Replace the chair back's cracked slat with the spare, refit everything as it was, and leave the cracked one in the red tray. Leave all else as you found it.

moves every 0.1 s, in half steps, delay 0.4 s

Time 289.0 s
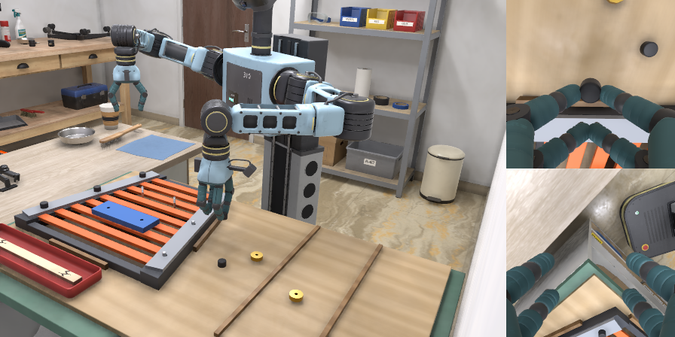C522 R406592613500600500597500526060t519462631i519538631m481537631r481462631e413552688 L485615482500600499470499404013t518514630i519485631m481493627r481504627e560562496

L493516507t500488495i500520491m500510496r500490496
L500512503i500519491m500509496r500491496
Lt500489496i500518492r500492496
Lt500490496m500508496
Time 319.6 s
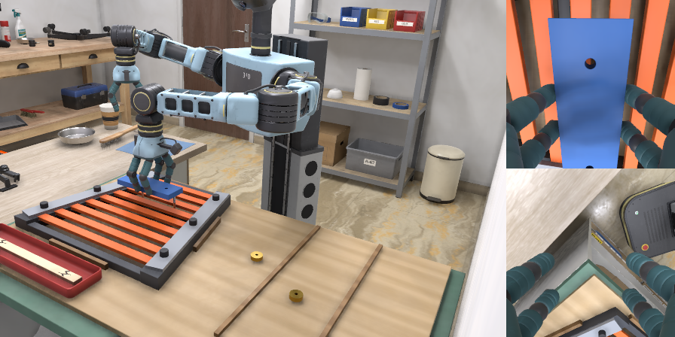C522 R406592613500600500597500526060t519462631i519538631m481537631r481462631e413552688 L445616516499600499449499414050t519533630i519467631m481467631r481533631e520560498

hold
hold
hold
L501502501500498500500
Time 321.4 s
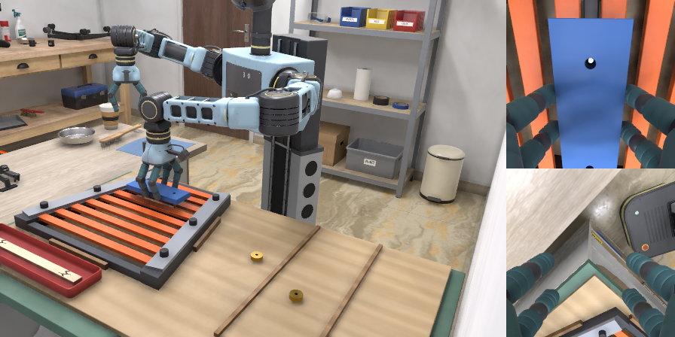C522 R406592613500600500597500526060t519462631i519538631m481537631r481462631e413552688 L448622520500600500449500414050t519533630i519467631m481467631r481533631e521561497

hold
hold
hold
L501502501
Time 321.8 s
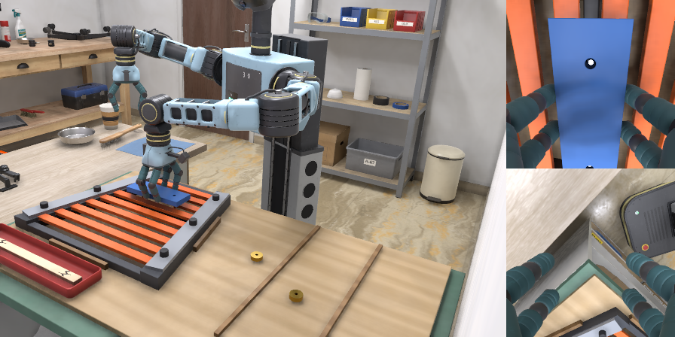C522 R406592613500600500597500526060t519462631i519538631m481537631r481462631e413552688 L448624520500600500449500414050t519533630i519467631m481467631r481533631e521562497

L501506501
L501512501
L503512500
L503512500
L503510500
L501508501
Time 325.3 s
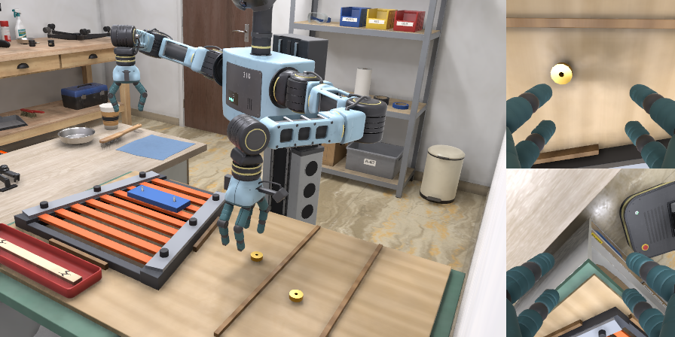C522 R406592613500600500597500526060t519462631i519538631m481537631r481462631e413552688 L506618458499600501449500414065t519541631i519460631m481459631r481540631e569564500

L545556455
L521544481
hold
L501508499
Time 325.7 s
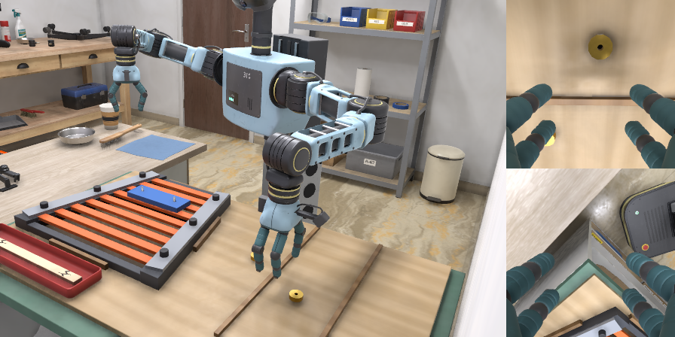C522 R406592613500600500597500526060t519462631i519538631m481537631r481462631e413552688 L523621440499600501449500414065t519541631i519460631m481459631r481540631e570565500

hold
hold
hold
L497500503500494500500t500488500i500512500m500512500r500488500
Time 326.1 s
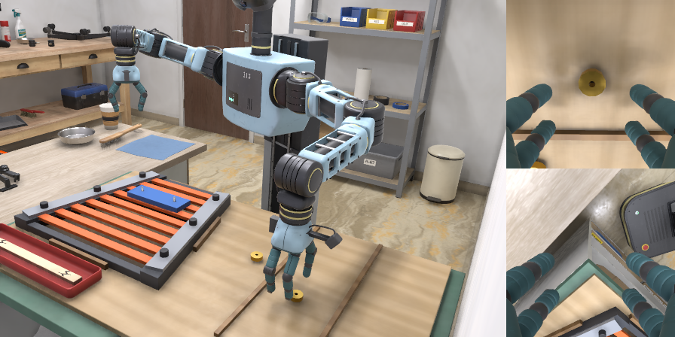C522 R406592613500600500597500526060t519462631i519538631m481537631r481462631e413552688 L527628436499600500449500414065t519541631i519460631m481459631r481540631e569566500

L494502503499490499500
L494504503t500488500i500512500m500512500r500488500
L497504503t500498500i500504499m500504499r500496499
L500504503500498500500t500492498i500513497m500513497r500487497
L501504501t500498500i500505499m500505499r500496499
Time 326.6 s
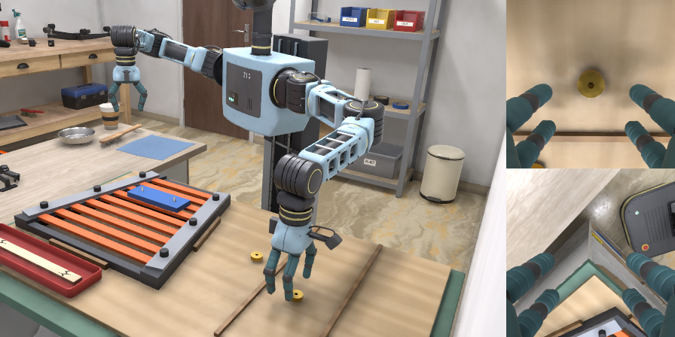C522 R406592613500600500597500526060t519462631i519538631m481537631r481462631e413552688 L526628436500600500451500413055t519535631i519464631m481464631r481536631e568566499

L501504501t500490498i500515497m500515497r500486497
L500504503t500498500i500503500m500504500r500497500
L500504503t500502501i500495502m500496502r500504502
L500504503i500492502m500492502
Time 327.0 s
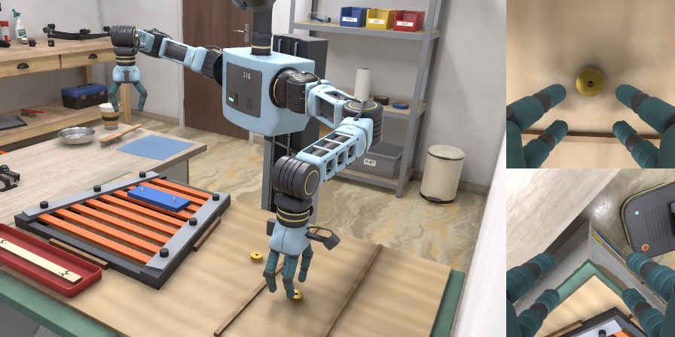C522 R406592613500600500597500526060t519462631i519538631m481537631r481462631e413552688 L526629436500600500453500412039t519528630i519473630m481472631r481527630e568566499

L500504503
L500506503
L500510503
L500516503
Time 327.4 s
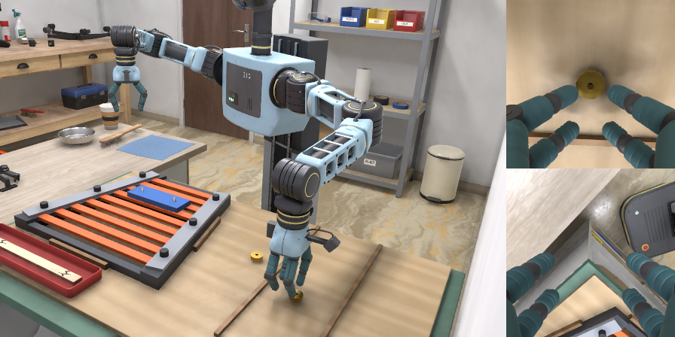C522 R406592613500600500597500526060t519462631i519538631m481537631r481462631e413552688 L526630436500600500453500411026t519523630i519481629m481481630r481520629e568566499

L500518503
L501516501
hold
hold
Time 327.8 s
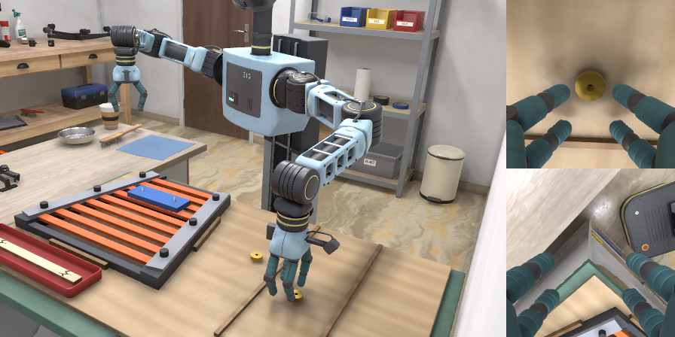C522 R406592613500600500597500526060t519462631i519538631m481537631r481462631e413552688 L526632436500600500453500411035t519526631i519475631m481475631r481526631e568566499

hold
hold
L500498503
hold
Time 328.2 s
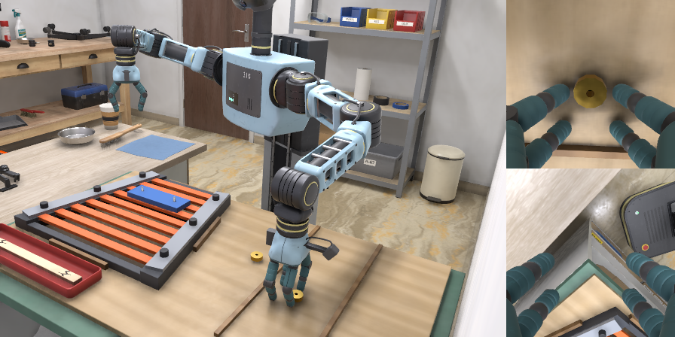C522 R406592613500600500597500526060t519462631i519538631m481537631r481462631e413552688 L526635435500600500453500411035t519526631i519475631m481474631r481526631e567567499

L499498504
hold
L499498504
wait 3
Lt500495500i500504500m500505500r500495500
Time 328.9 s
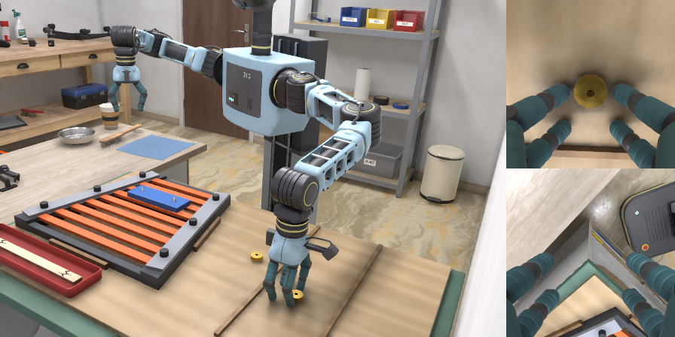C522 R406592613500600500597500526060t519462631i519538631m481537631r481462631e413552688 L526635436500600500453500411035t519526631i519475631m481474631r481526631e567567499

L503500503
L503498503i500504500r500495500
Lt500495500i500504500m500505500r500494500
L503496503i500504500m500504500
L501494501t500499500i500504500
L501482501t500495498i500509497m500508497r500491497
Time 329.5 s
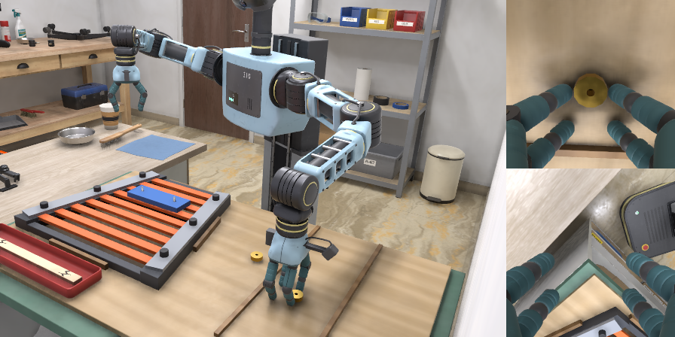C522 R406592613500600500597500526060t519462631i519538631m481537631r481462631e413552688 L526635436500600500453500411028t519522631i519477631m481478631r481523631e567567499

L500466503500498500500t500488495i500519492m500516493r500483492
L497440506500490500500t500483493i500525489m500523489r500477489
L489420514500478500500m500517491r500483491
L467410535500466500500t499483494i500526489m500512495r500488495
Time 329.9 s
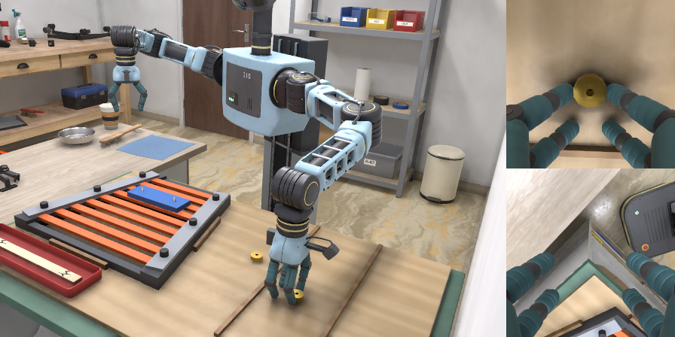C522 R406592613500600500597500526060t519462631i519538631m481537631r481462631e413552688 L526634436500600500453500412025t519520631i519479631m481482631r481518631e568567499

L444416560500458500500
L419440583500454500500
L404468599500452500500
L394486607500452500500t500486495i500523491m500509496r500491496
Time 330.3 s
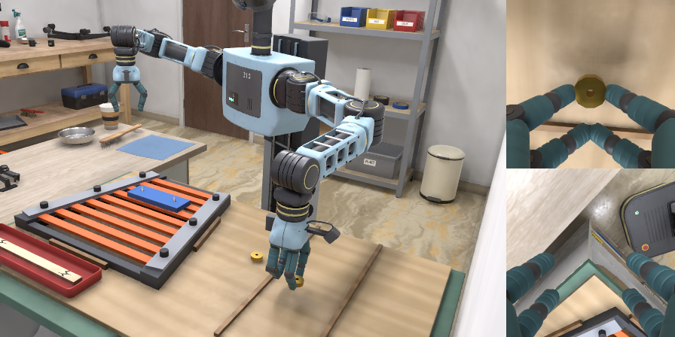C522 R406592613500600500597500526060t519462631i519538631m481537631r481462631e413552688 L525625437500600500460500408021t519518630i519481630m481494626r481506626e569566499

L392496609501452501500t501488496i500521492m500507497r500494497
L392498612501452501500t501489497i500519493m500505498r500495498
L392500612501452501500t500490497i500518494m500504498r500497498
Re500500500 L390500614501452501500t500490497i500516494m500502499r500498499e441496481
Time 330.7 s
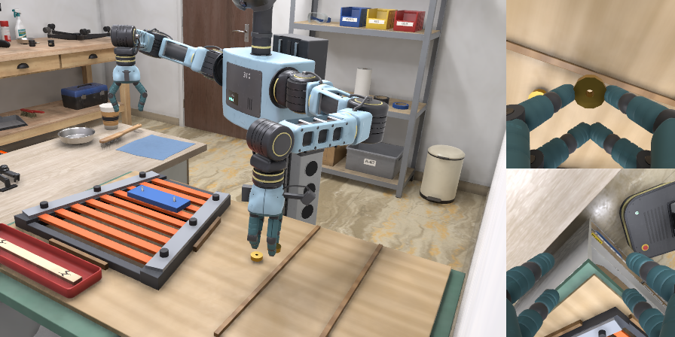C522 R406592613500600500597500526060t519462631i519538631m481537631r481462631e413552688 L512616449500600499485499401021t518518630i519481631m481494627r481505627e570564500

L390502614501452501500t500491497i500514495m500501499r500499499
L392500612501450501500t500493498i499513496m500499500r500501500
L392500612501450501500i499512496m500499500
L392500612501452501500
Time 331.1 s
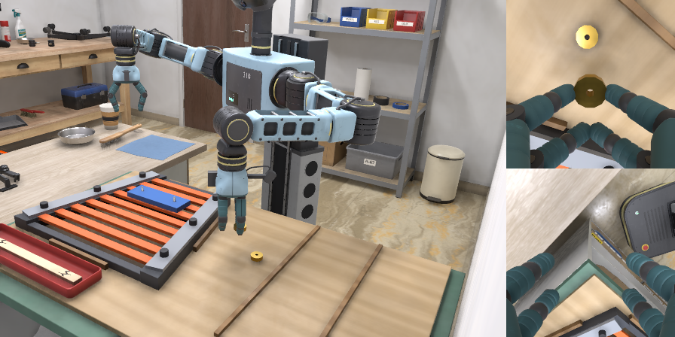C522 R406592613500600500597500526060t519462631i519538631m481537631r481462631e413552688 L492615469500600499515499401022t519518631i519480631m481494627r481506627e563565497

L392500612501452501500i499513496m500501500r500499500
L392500612501452501500
L396500608503454503500t500491497i499514495m500502499r500498499e387498504
L414502592503460503500t500492497i499514495e404498509
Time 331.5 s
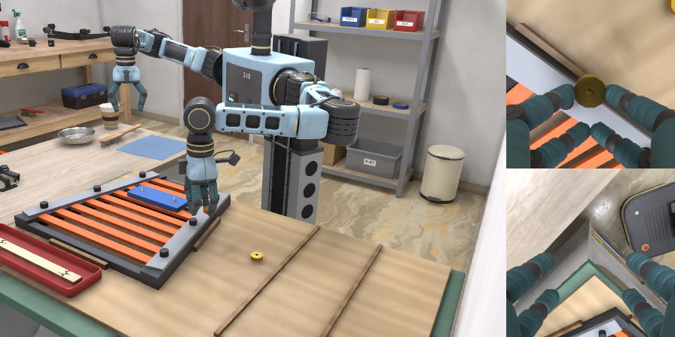C522 R406592613500600500597500526060t519462631i519538631m481537631r481462631e413552688 L474616487501600499542498409022t519519631i519480631m481492627r481508627e550564494

L434504570501470501500i499513496m500501500r500499500e425498509
L462504544501482501500t500493498i499513496m500499500e452500507
Lt500492497i499514495m500501499r500499499
Li499515495m500502499r500498499
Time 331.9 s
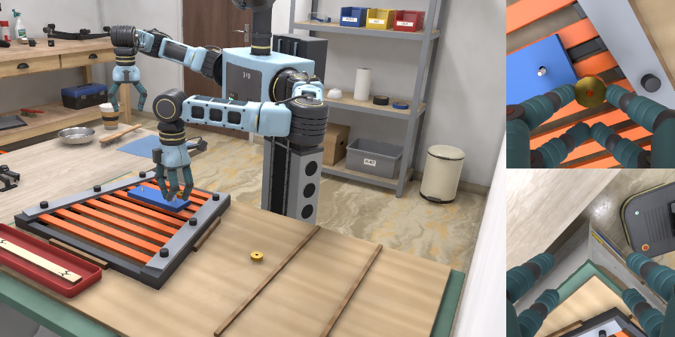C522 R406592613500600500597500526060t519462631i519538631m481537631r481462631e413552688 L458616502501600499562499422022t519518631i519480631m481493627r481507627e536565494

Li499515495
Lt500490497i499517493m500504498r500496498
Lt500488496i499520492m500506497r500494497
Li499520492m500507497
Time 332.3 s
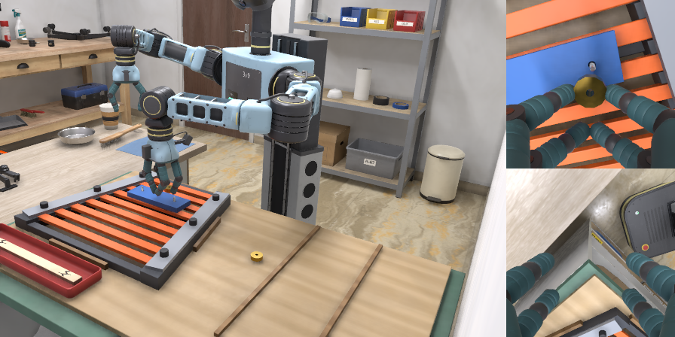C522 R406592613500600500597500526060t519462631i519538631m481537631r481462631e413551688 L452616509501600500570499429022t519518631i519480631m481492627r481507627e527564496

Li499520492r500494497
L503500500i499520492
L504500498i499520492
Li499519492
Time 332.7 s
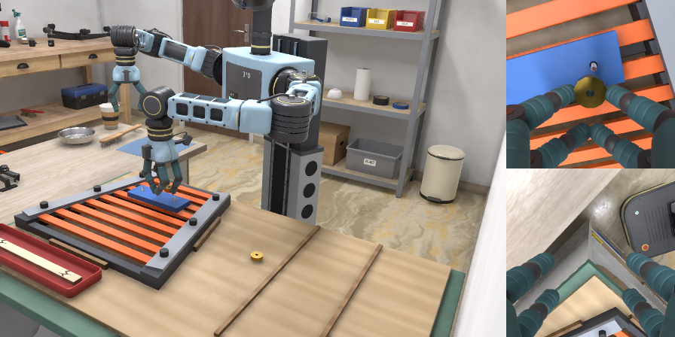C522 R406592613500600500597500526060t519462631i519538631m481537631r481462631e413551688 L452616509500600500570500429022t519518630i519481631m481494627r481506627e527564496

Li499519493m500505498r500495498
Li499519493
L501498501i499519493
Li499518493
L507500504500494500500t500489497i499518493m500504498
L519506509500484500500i499518493r500496498
L523510511500480500500i499518493
